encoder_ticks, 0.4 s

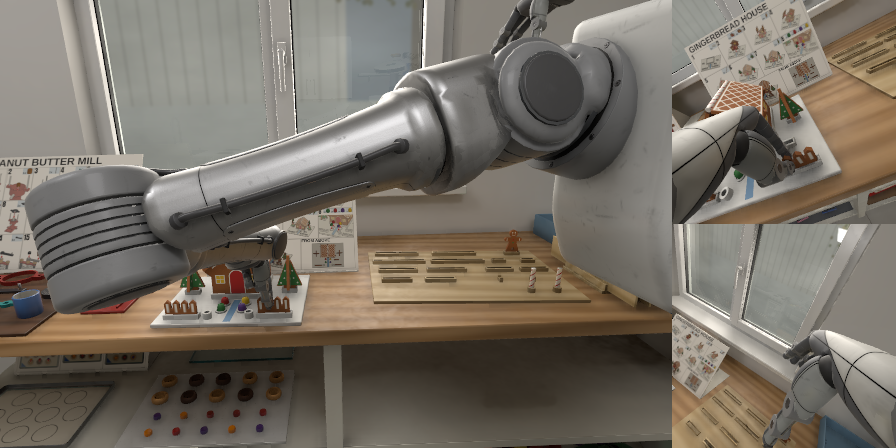R joints 97 57 -41 109 -103 93 -106, 539 -53 1395, 17 28 -94, 98 4 19, 104, tips 9 -10 133, 25 112 135, 7 113 135, -11 113 131. L joints -20 76 -7 119 54 -35 33, 469 506 899, 3 -17 -98, -100 4 -4, 0, tips 17 -41 134, 19 -59 135, 7 -48 68, -12 -47 60. Torso joints 790. Base. Camera -309 477 1281, 95 -15 -27, -16 -99 -2
3153,2702,1580,3290,876,3105,840,104,9,-10,133,25,112,135,7,113,135,-11,113,131,1825,2914,1971,3399,2667,1654,2418,0,17,-41,134,19,-59,135,7,-48,68,-12,-47,60,790,0,0,2048

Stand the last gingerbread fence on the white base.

3153,2702,1580,3290,876,3105,840,104,9,-10,133,25,112,135,7,113,135,-11,113,131,1825,2906,1969,3403,2646,1647,2425,0,19,-57,128,21,-43,128,7,-48,68,-12,-47,60,790,0,0,2048
